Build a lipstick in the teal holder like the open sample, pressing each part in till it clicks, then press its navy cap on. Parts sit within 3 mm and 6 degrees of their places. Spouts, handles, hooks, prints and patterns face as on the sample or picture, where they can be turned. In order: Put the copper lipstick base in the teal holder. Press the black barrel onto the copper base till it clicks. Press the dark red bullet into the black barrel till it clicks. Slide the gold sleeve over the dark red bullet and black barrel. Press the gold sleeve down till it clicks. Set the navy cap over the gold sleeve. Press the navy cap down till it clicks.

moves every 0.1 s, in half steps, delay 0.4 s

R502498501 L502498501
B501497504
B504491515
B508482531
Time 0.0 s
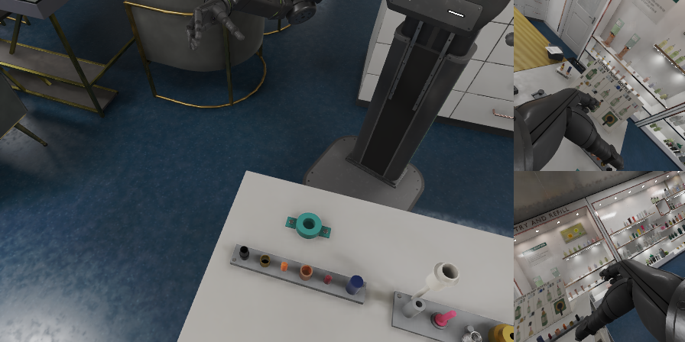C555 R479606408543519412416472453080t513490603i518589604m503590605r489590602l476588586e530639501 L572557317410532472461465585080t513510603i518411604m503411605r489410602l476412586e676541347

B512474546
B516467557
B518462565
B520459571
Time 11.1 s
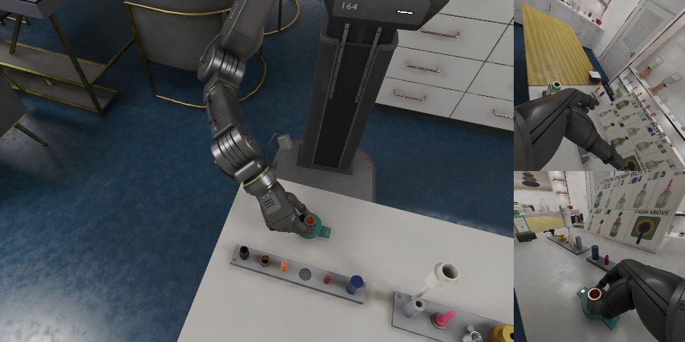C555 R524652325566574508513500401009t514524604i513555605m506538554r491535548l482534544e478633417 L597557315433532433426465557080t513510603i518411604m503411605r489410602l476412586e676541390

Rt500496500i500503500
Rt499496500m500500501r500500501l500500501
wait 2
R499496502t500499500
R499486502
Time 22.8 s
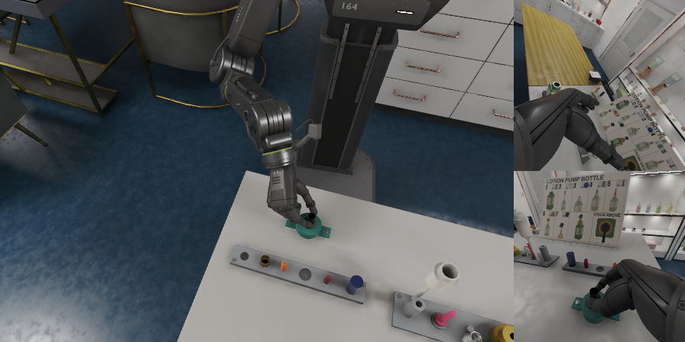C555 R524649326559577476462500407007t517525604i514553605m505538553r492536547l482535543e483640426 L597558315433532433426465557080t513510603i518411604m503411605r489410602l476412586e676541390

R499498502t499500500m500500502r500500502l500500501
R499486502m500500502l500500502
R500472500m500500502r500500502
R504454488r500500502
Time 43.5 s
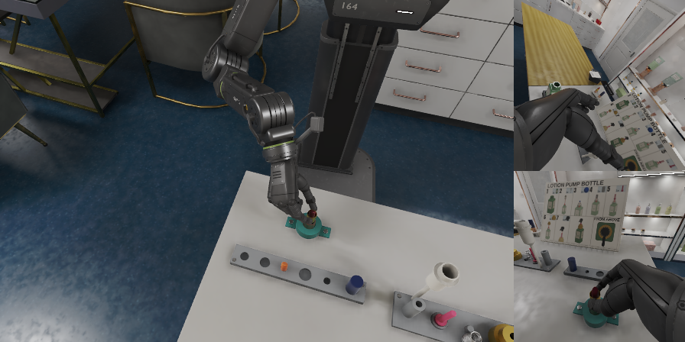C555 R524644325559577476462500408007t513526605i513554605m506538554r491536548l482535544e479637424 L597558315433532433426465557080t513510603i518411604m503411605r489410602l476412586e676541390

Rt500497500m500499503r500499502l500499502
R500498503497500500500m500500505r500498503l501498503
R501488506491500509500m500500505r500499502
R501478508483500517500m500500502r501498503l501498503
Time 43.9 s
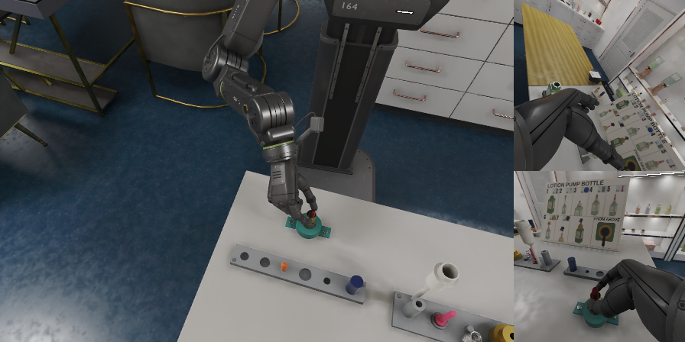C555 R524644325559577476462500408010t513524605i513556605m506538554r491536548l482535544e479637424 L597558315433532433426465557080t513510603i518411604m503411605r489410602l476412586e676541390

R501480508485500517500t500499500m500500502r501499503l500500501
R501490506t499500500l500500501
R500498503m500500502r500500502l500500501
Rm500500502
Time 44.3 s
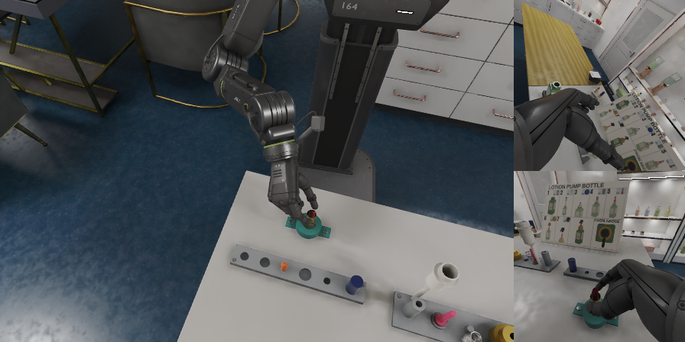C555 R524643326557577474462497408012t513522605i513557605m506537559r491534551l482533546e479637424 L597558315433532433426465557080t513510603i518411604m503411605r489410602l476412586e676541390

Rl500500501
Rt500506500i500496500m500500502r499501502l500501502
hold
Rt500506500i500496500
Rt500504500i500496500
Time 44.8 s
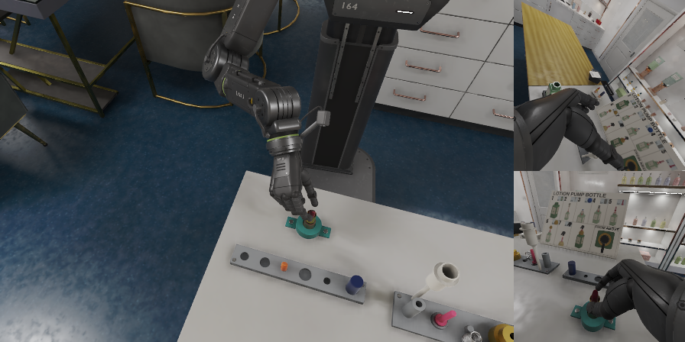C555 R524642326553579470462490408012t513522605i513557605m506537561r492533554l482532548e479637425 L597558315433532433426465557080t513510603i518411604m503411605r489410602l476412586e676541390

Rt500501500i500498500
Rt500506498i500495499m500500499r500500499l501500499
Rt500501500i500498500m499500500
Rt500504499i500497499
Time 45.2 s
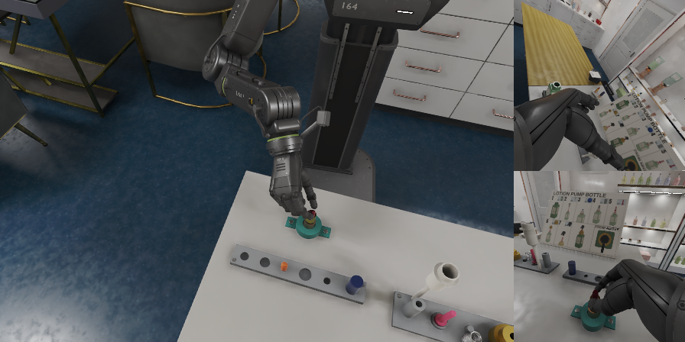C555 R524642326553579470462490408005t513528605i513553605m506537562r491534556l482533550e479637425 L597558315433532433426465557080t513510603i518411604m503411605r489410602l476412586e676541390

Rt501505498i501495498m500500498r500500498l500500498
hold
R499504502500498500500t501506499i501495499m500500497r500500498l500500498
R499510502498494499500m500500497r500500498l500500498
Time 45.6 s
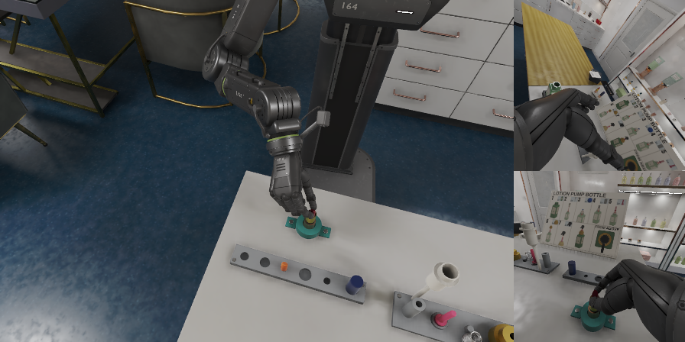C555 R524642326553579470462490408001t513530605i513551605m505537562r491534555l482533549e479637425 L597558315433532433426465557080t513510603i518411604m503411605r489410602l476412586e676541390

R499518502500490500500r500500498
R499526502500486500500t499504498m500500497r500500498l500501498
R500530500500486500500t498502499r500501498
R500534500502486501500i500495499m500500499r500501499
R501536498502488501500t497503499i500494498
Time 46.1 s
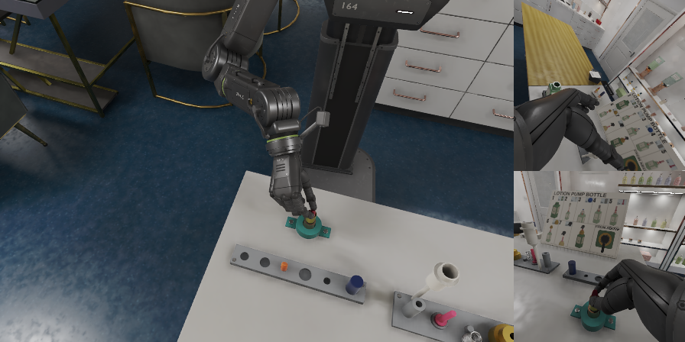C555 R524642326553579470463490408000t513531604i513551605m505537559r491534553l482533547e479637425 L598558315433532433426465557080t513510603i518411604m503411605r489410602l476412586e676541390

R503538500
R503538500504494501500
hold
hold
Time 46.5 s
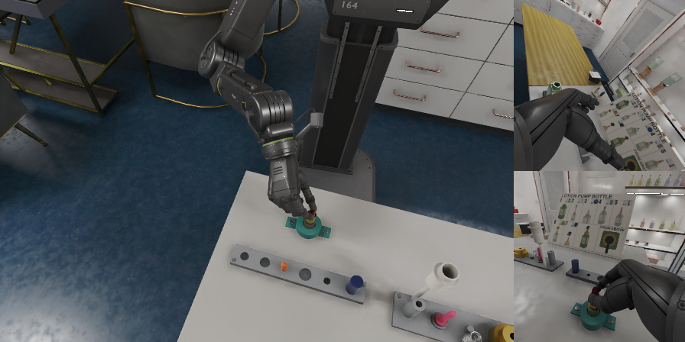C555 R524643326556579473470488405000t517533604i514551605m505537557r491534550l482534545e477636425 L598557316433532433426465557080t513510603i518411604m503411605r489410602l476412586e676541389

R503536500
hold
hold
R503538500
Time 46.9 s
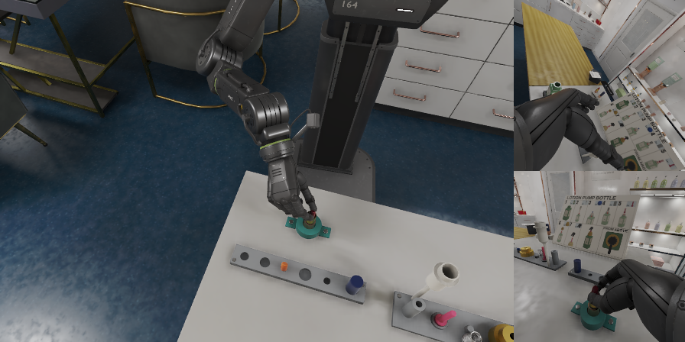C555 R524644326557578474474487404000t518534603i514552605m505537557r491535550l482534545e475635425 L598557316433532433426465557080t513510603i518411604m503411605r489410602l476412586e676541389

R503542500
hold
hold
hold
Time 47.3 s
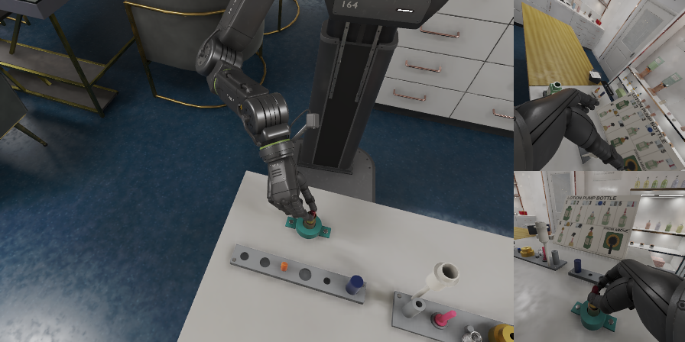C555 R524644326557578474474487404000t518533603i514552605m505537557r491535550l482534545e475635426 L598557316433532433426465557080t513510603i518411604m503411605r489410602l476412586e676541389

hold
R503542500t495502500
Rt495501500i499494500
Ri499495500
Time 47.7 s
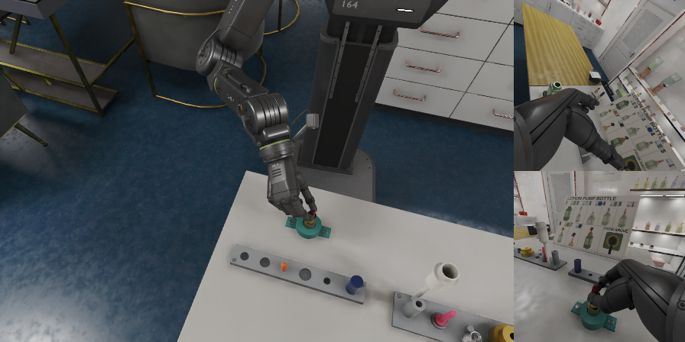C555 R524644326557578473474486404000t518533603i514552604m505537557r491535550l482534545e475635426 L598557317433532433426465557080t513510603i518411604m503411605r489410602l476412586e676541389

R503544500l501500501
Rm500500501r500500501
hold
Rt495501500
Rl500499501
Rm500500501
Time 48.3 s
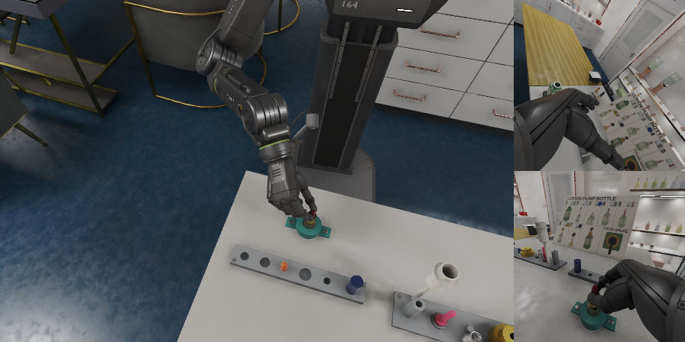C555 R524644326557578473474486404000t518533603i515552605m505537557r492535551l482534546e475635426 L598557317433532433426465557080t513510603i518411604m503411605r489410602l476412586e676541389

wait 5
R503514500509504501500t495504499i499492498
R503490500509506501500t496505499i500492499m500500499l500500499
R503486500t499502500i500497500m500500499l500500499
R503488500504504501500t501500500i501501500m500500501l500500501
R502492504502502501500t502500499i501502499m500500501l500500501
Rt501499499i500503499
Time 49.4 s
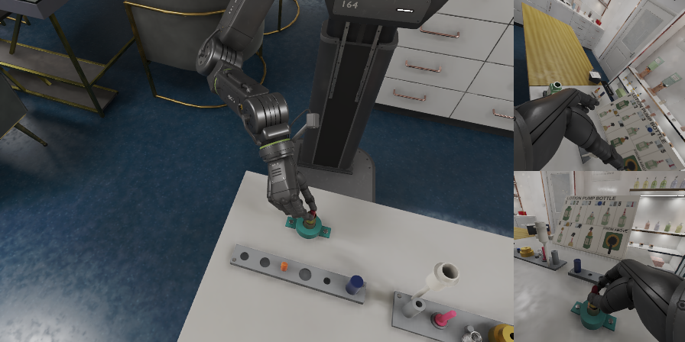C555 R524644326556578474474487404000t518533603i514552605m505537558r492535551l482533547e475635426 L598557316433532433426465557080t513510603i518411604m503411605r489410602l476412586e676541389

Rt501498500i500503500
Rt500492500i500506500r500500501
Rt497490501i499505501m500500502r500500502l501500501
Rt496491501m500500503r500499502
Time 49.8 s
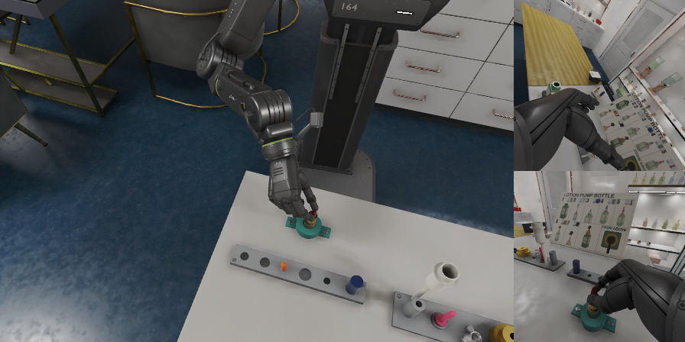C555 R524642326555579475471489405001t518531604i515553605m505537559r492535551l482533547e476635424 L597558315433532433426465557080t513510603i518411604m503411605r489410602l476412586e676541390

Rt496494500r500499502l500500501
R499498502t497497500i499500500m500500502r500500502l500500501
R499486502r500500502l500500501
R501474498t499497500i499502499
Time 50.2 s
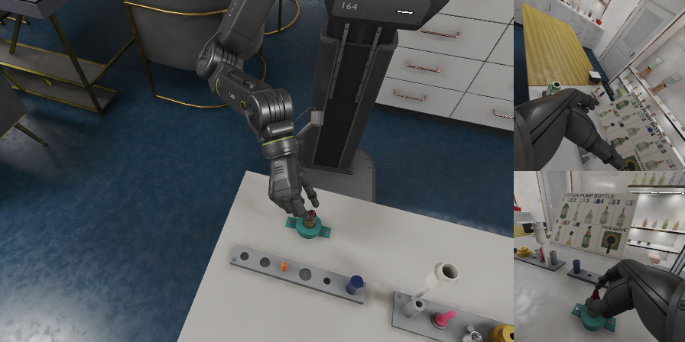C555 R524642326555579475471489405012t517524604i514559605m505537560r492534553l482533548e476635424 L597557315433532433426465557080t513510603i518411604m503411605r489410602l476412586e676541390

R512468484501502498500l500500501
R526468464502502497500
R542476439504504495500
R553484420503506492500
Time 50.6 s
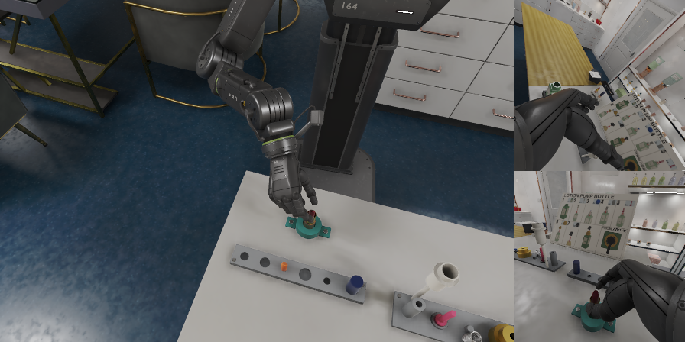C555 R524641326555579475471489405016t513519604i513560606m505537562r492534555l482533549e476635424 L597557315433532433426465557080t513510603i518411604m503411605r489410602l476412586e676541390

R560494410504506491500
R561500409504508491500l501500500
R555504417504508491500
R549508429503508492500e549470439
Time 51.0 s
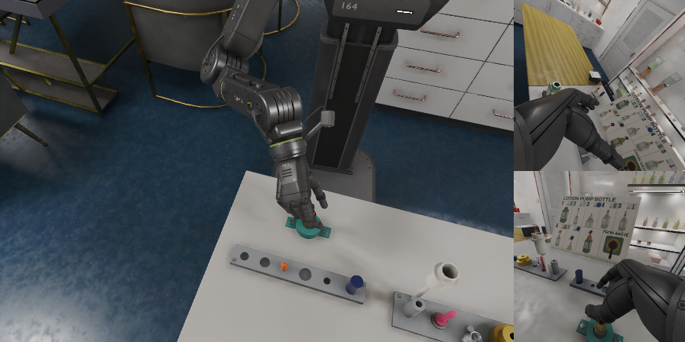C555 R529636319557579475470491405019t513517604i513562605m505537562r492534556l482533550e479634417 L597557315433532433426465557080t513510603i518411604m503411605r489410602l476412586e676541390

R535512449503508492500e528470454
R522512466505508494500e515476469
R510510483505506494500e507486483
hold
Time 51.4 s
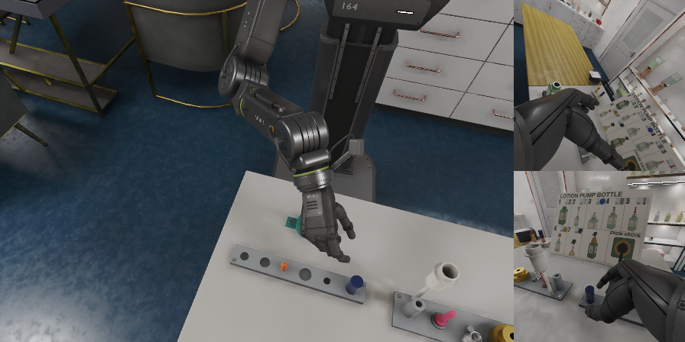C555 R538636304560576475466496406019t513517604i513562605m505537562r492534556l482533550e491631404 L598558315433532433426465557080t513510603i518411604m503411605r489410602l476412586e676541390

hold
hold
hold
hold
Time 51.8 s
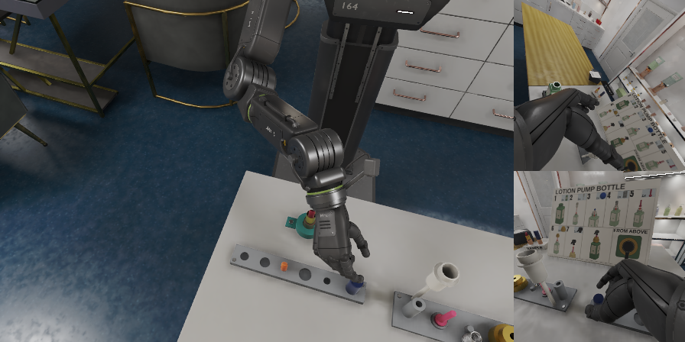C555 R542638298562574475462500407020t513517604i513562605m505537562r492534556l482533550e495627398 L598558315433532433426465557080t513510603i518411604m503411605r489410602l476412586e676541390

hold
R493510493e495492494
R490522483499500502500e488484489
R488532479e491484489
R487534483
R491532491
R497528498t500502500i500499500
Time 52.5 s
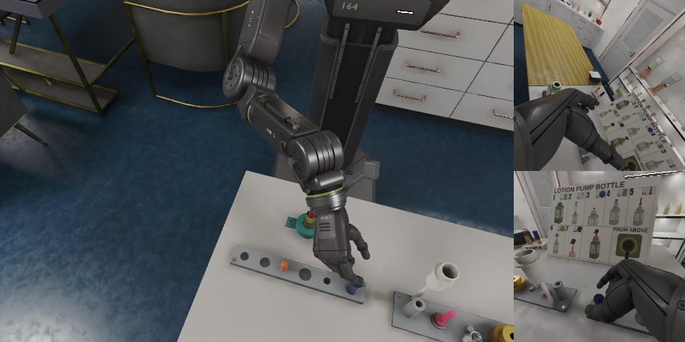C555 R542639297562574475462500407020t513517604i513562605m505537562r492534556l482533550e495627398 L598558315433532433426465557080t513510603i518411604m503411605r489410602l476412586e676541390

R499520502t500504500i500497500
R499512502
R499506502t500504500i500497500
Rt500503500i500497500
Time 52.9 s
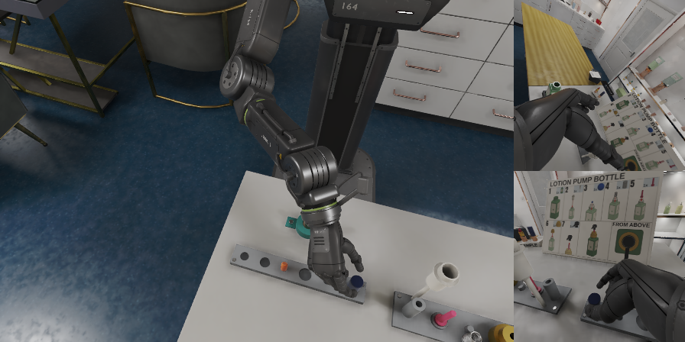C555 R541645294562575475462500407020t513517604i513562605m505537562r492534556l482533550e493625396 L598558315433532433426465557080t513510603i518411604m503411605r489410602l476412586e676541390

Rt500503500
Rt499503500i500497500
Ri500497500
Rt499498500
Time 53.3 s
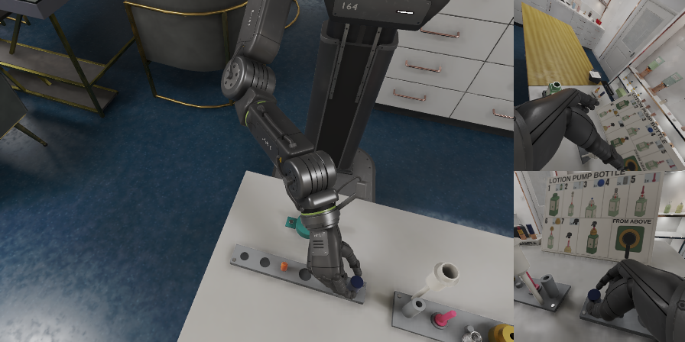C555 R541647294562575475462500407014t513521604i513559605m505537562r492534556l482533550e494625397 L598558315433532433426465557080t513510603i518411604m503411605r489410602l476412586e676541390

Rt500501500i500499500
Rt500506499i500495499m500500498r500500498l500500499
R498492503t500508499m500500497l500500498
R498480503t500508498i501494498r500500497
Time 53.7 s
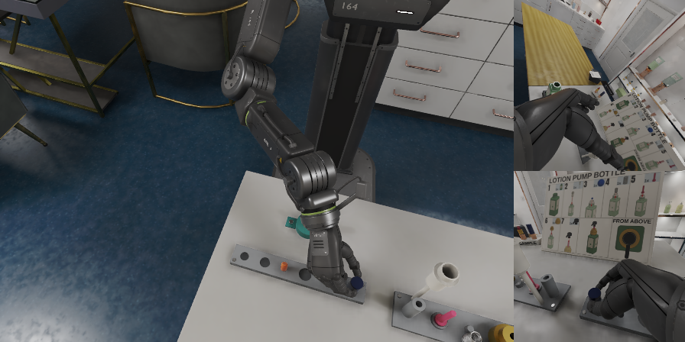C555 R541647294562575475462500407010t513523604i513556605m505537562r492534556l482533550e494625397 L598558315433532433426465557080t513510603i518411604m503411605r489410602l476412586e676541390

R491466516m500500497l500500498
R481456536i501493498r500500498l500500498
R467450563i501493499m500500497r500500498
R455442583r500500498l501501498
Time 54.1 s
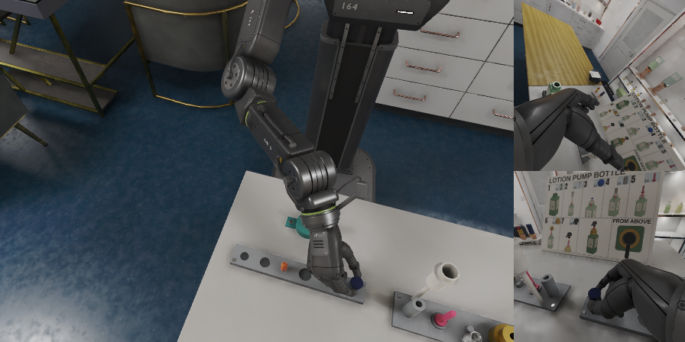C555 R541647294561575475462500407009t513524604i513555605m505537560r492534554l482533548e494625397 L598558315433532433426465557080t513510603i518411604m503411605r489410602l476412586e676541390

R448438596
R443436602m500500498r500501498l500501498
R447444600e424498561
R450452592e431494558
